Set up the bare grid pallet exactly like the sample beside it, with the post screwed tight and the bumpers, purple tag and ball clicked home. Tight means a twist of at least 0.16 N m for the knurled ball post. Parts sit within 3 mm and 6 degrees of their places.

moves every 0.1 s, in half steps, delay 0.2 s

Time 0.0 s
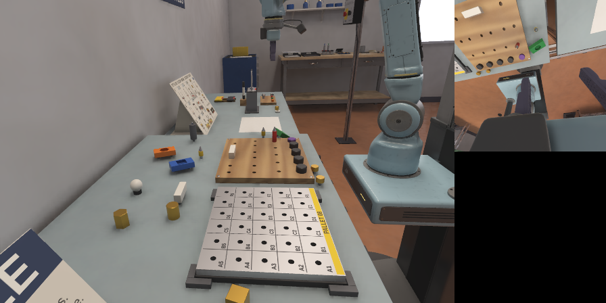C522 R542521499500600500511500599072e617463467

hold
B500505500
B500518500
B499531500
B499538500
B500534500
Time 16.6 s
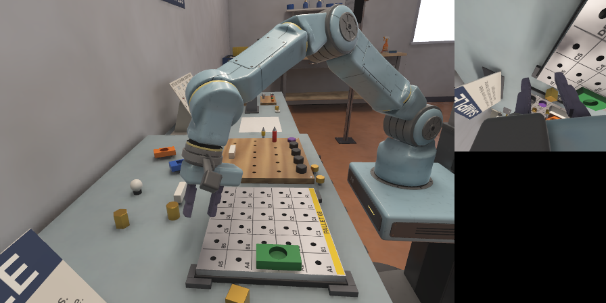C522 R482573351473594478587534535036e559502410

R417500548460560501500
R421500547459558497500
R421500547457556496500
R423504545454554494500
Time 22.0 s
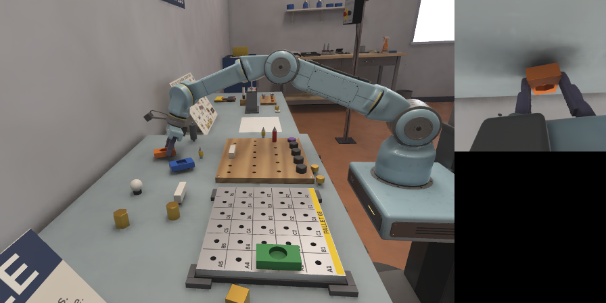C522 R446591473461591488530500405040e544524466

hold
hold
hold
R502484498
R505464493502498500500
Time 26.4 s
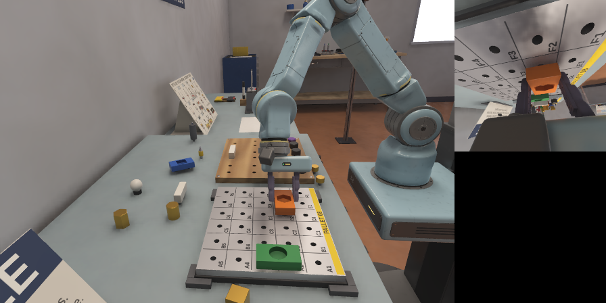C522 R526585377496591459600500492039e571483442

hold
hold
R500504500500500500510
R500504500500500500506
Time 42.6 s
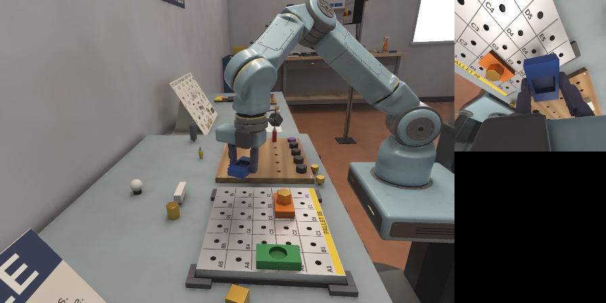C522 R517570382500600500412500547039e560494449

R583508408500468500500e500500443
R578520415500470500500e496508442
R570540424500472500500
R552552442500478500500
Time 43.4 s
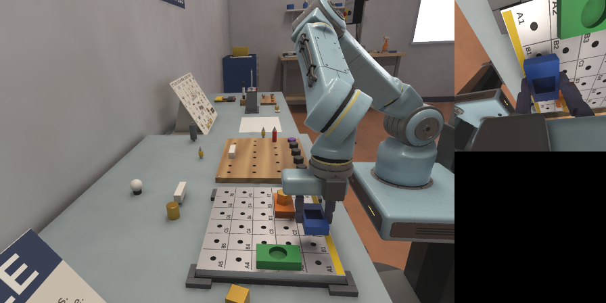C522 R545581351500600500400500510039e558497426

hold
hold
hold
R498508502
R498516502
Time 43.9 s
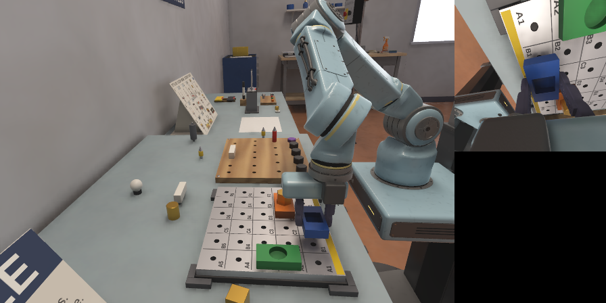C522 R545582351500600500400500510039e557498426

R498516500
R500510500
R500508500
R500508500
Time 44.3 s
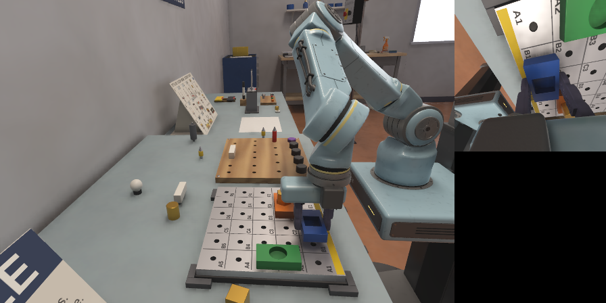C522 R545584352500600500400500510039e556499426

R500510500
R498510502
R498510500
R498510500
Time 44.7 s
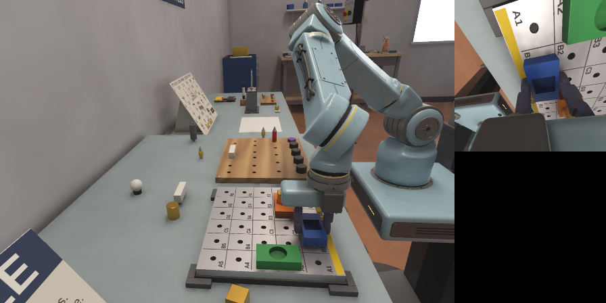C522 R545586352500600500400500510039e556500425

R498508500
hold
hold
R498502500500500502510
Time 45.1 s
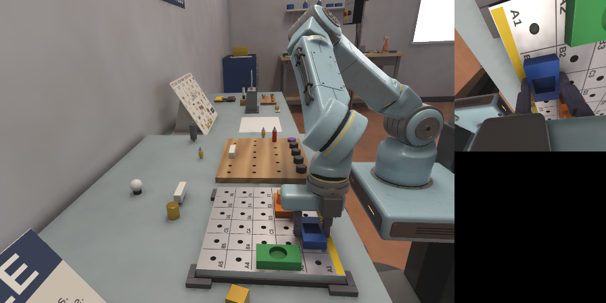C522 R545588352500600500400500510039e555501425

R498502500500500502506
hold
R498502500
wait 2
R500500500
R502496500
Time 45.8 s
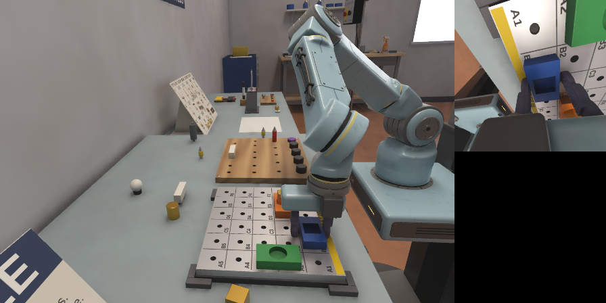C522 R545588352500600500400500510045e555501425

R502480500e501494508
R500462502
R486446511
R469438520500498500481
R436456542
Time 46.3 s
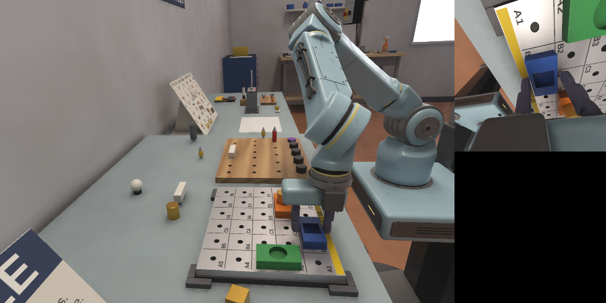C522 R545584352500600500400500510045e556499426

R409482561
R395496570500498498500e479522551
R391500573e476528547
R393502570500498500500e478526536
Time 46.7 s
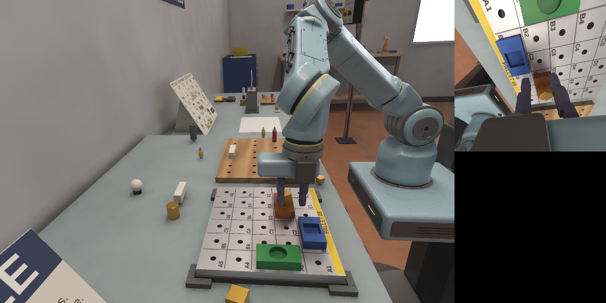C522 R532575360500600500400500509026e558496433

R391500573e479528530
R393500572500498500500e478532522
R395500570e477536516
R391502573500498502500e471542509
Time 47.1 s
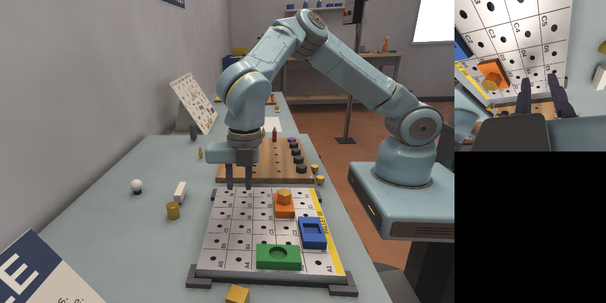C522 R508575376500600500400500507026e552502442

R395510570
R409528559500498500500
R429544545
R458540526
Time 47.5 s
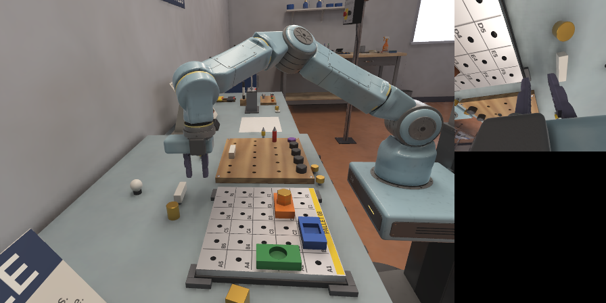C522 R484575392500600500400500506026e546511444

R485526507
R498512498
hold
hold
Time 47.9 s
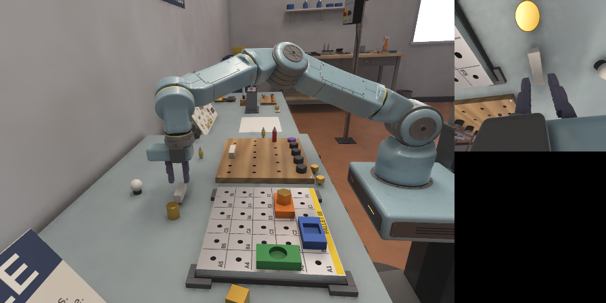C522 R474583399501600500400501505026e542520443

hold
hold
R500512498
R500522498
R500530498
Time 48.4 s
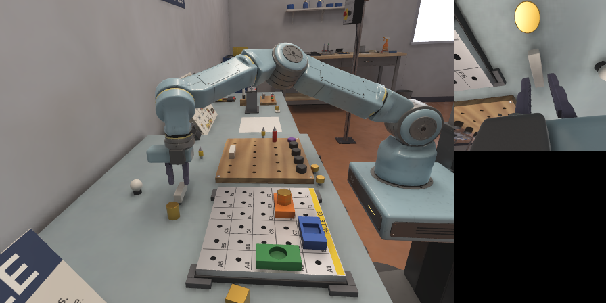C522 R474584399500600500400500505026e542520443

R498528500
R496522501
R496512501
hold
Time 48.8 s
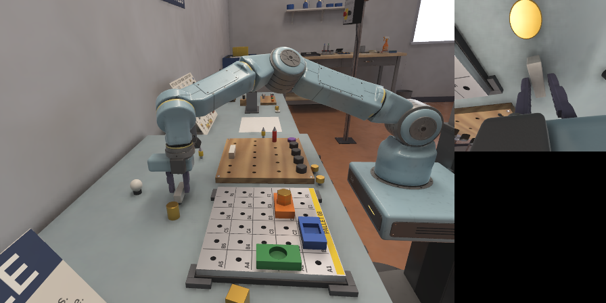C522 R473590398500600500400500505026e541523443

R498500500
R498500500500500500474
R500500500
hold
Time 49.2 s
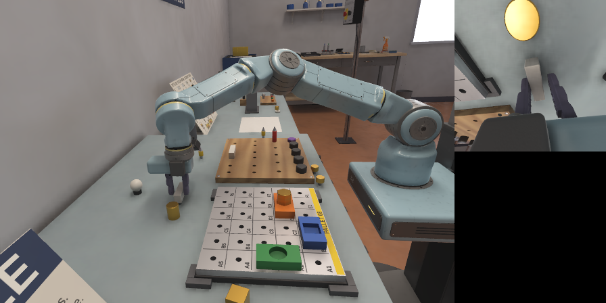C522 R473591398500600500400500505026e540524443

hold
hold
hold
hold
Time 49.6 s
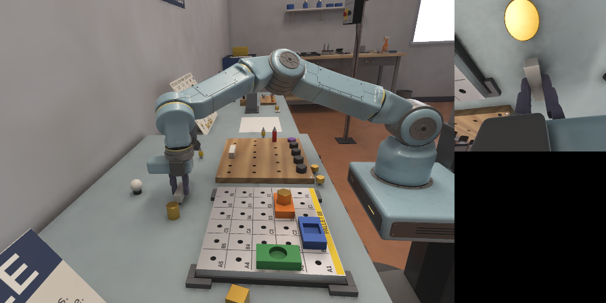C522 R473591398500600500400500505017e540524443

hold
R502480500500502500500
R508460499500506500500e509480504
R530440495500524502500e521456513
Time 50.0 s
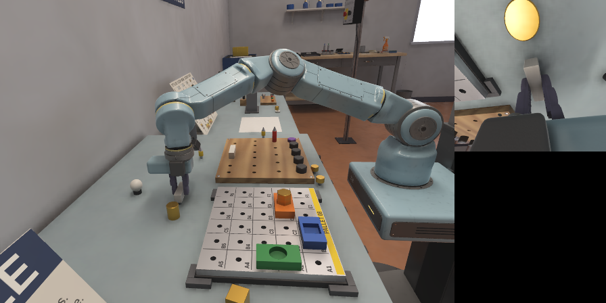C522 R473591398500600500400500505016e540524443

R551430491500544500500e535432516
R572438485500558500500e550412505
R585460485500570500500e563398489
R589480484500574498500e572400471
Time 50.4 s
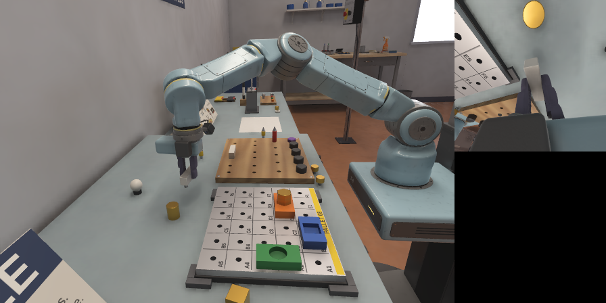C522 R481577397499600500404499529016e545514445

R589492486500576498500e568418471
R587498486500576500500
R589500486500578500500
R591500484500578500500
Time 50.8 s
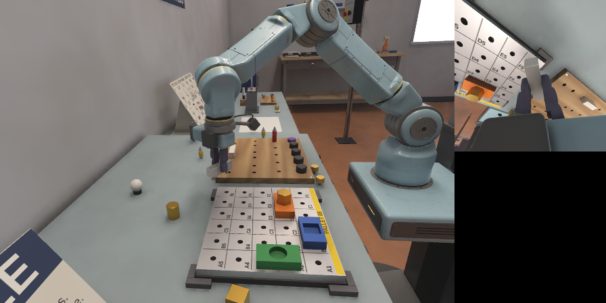C522 R500574394500600500435500576016e559494441

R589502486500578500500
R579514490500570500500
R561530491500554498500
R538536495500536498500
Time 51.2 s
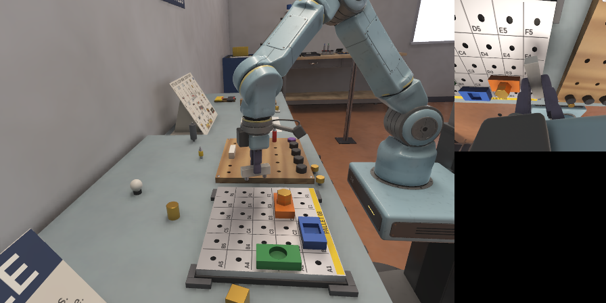C522 R520574391499600500488500599016e573482437

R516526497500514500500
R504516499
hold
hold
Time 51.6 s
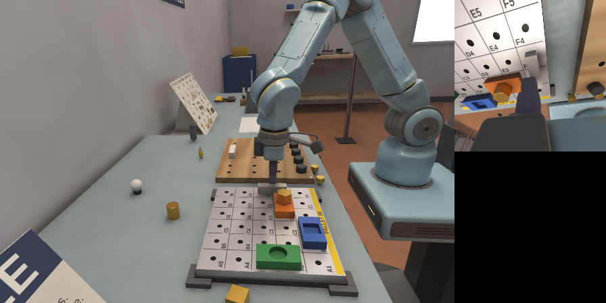C522 R527580390500600500510500600000e576480434

hold
R501506508
R503512516
R500514512
R499512506
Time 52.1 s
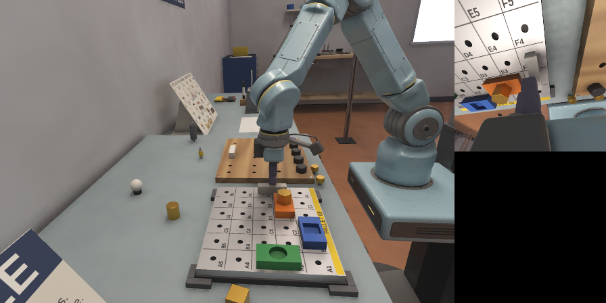C522 R527581390500600500509500600000e576480434

R500508502
hold
hold
R500496502
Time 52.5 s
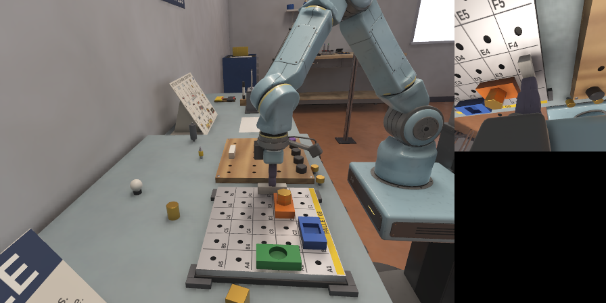C522 R527583392500600500509500600000e575480435

R500486502
R499472504500504500500
R495464515500512500526
R482466544500530500500
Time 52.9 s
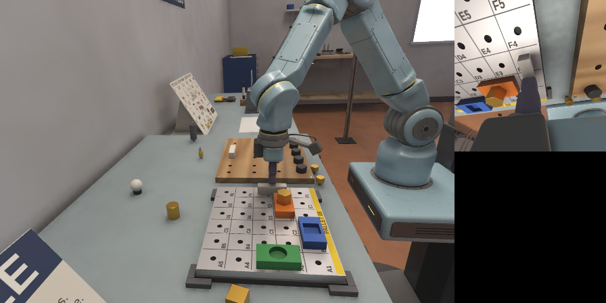C522 R527581392500600500510500600000e576480435

R466472571500550500500
R460484591500564500500
R457496599500572500500
R456500604498574500500
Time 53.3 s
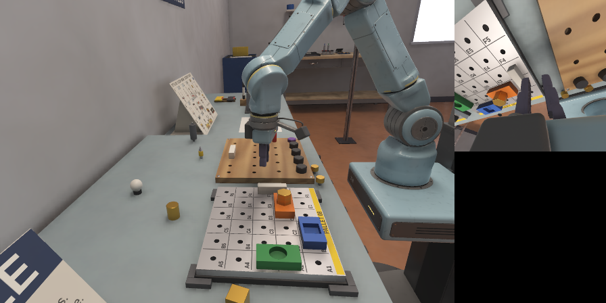C522 R522574404500600500538500592025e580477438

R457500608500574500500
R457500609500574500500
R458500607500574500500e484514535
R460502607500572500500
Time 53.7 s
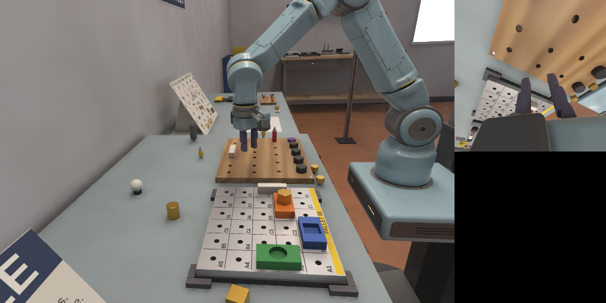C522 R512574427500600500582500557026e579477444

R462506606500570500500
R469522589500560500500
R476538567500546500500
R487536539500526502500
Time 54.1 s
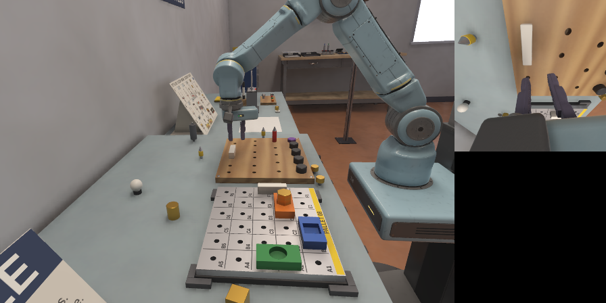C522 R504575450500600500600500507026e575481451

R496524513
R500512500
R500506498500500500500
R500500500
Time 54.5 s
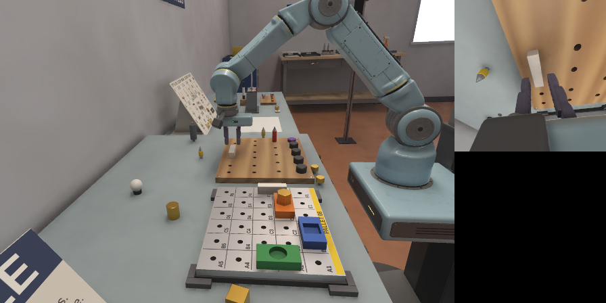C522 R501582457500600500600500490026e570485454

hold
hold
hold
R502510500
R502522500
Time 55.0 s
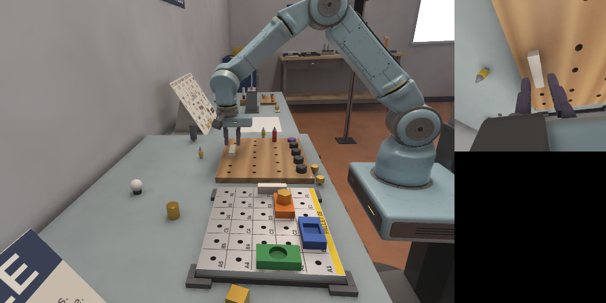C522 R501582457500600500600500490026e570485454

R502530500
R500528500
R502520500
R504510499
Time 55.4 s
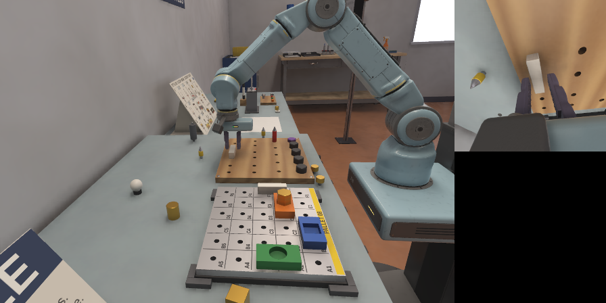C522 R502586457500600500600500490026e568487455

R504504499
R502502500
hold
R500500500502500498474
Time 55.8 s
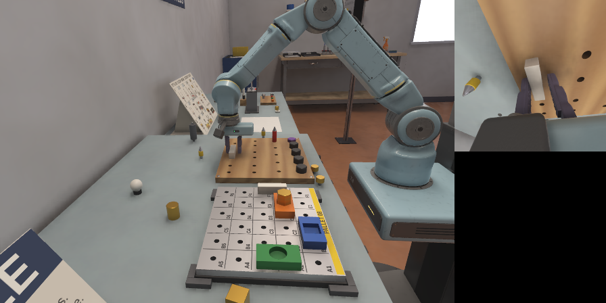C522 R502589457500600500600500490026e567488455

hold
R500500500500500500500
hold
hold
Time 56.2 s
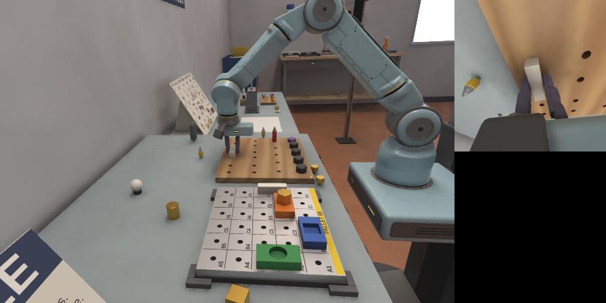C522 R502589457501600501600499490018e567488454

hold
hold
hold
R500482500
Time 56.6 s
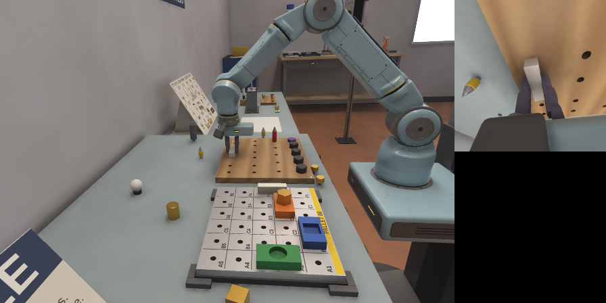C522 R502589457500600500600500490017e567488454

R501460494
R499440470
R495430440
R491444406
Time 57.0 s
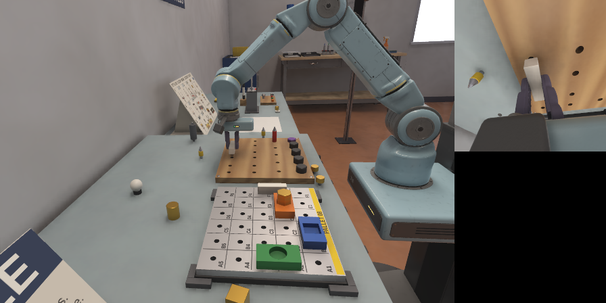C522 R502583456500600500600500490016e569486454

R489466382e502494453
R489486370
R491496370
R488500368
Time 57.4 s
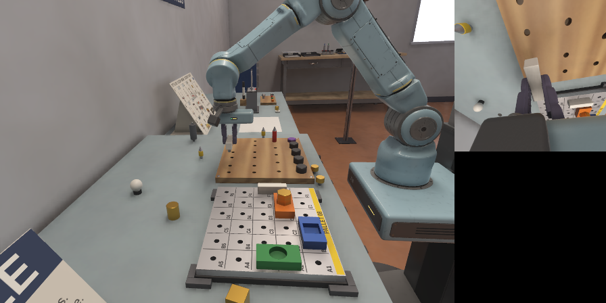C522 R500573434500600501600500490016e572482445

R489500372
R489500372
R489500370
R489502370
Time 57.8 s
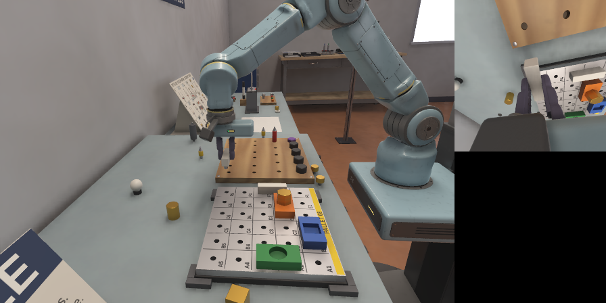C522 R498572405500600501600500490016e569485431

R489506374
R490522390e476546443
R492536410
R495536450
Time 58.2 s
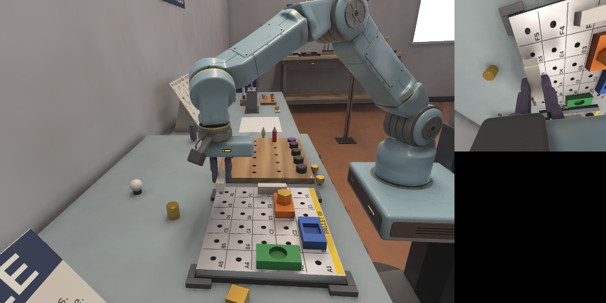C522 R496574377500600501600500490016e564493415

R499526482
R500512500
hold
hold
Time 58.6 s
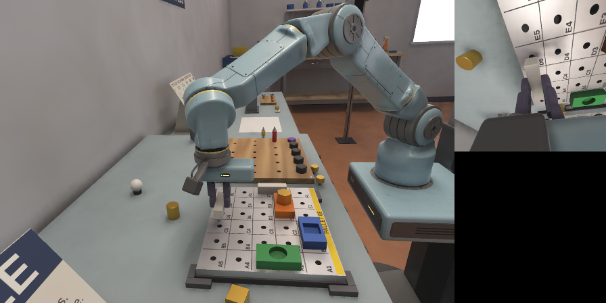C522 R495581367500600501600500490017e560501408

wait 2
R500504500498500498500
R500510500
R498512502
R500510500
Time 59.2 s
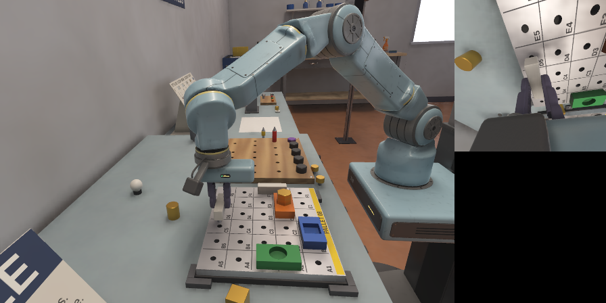C522 R495581367501600500600499490016e560501408

R500508500
R500508500
R500510500
R500512500
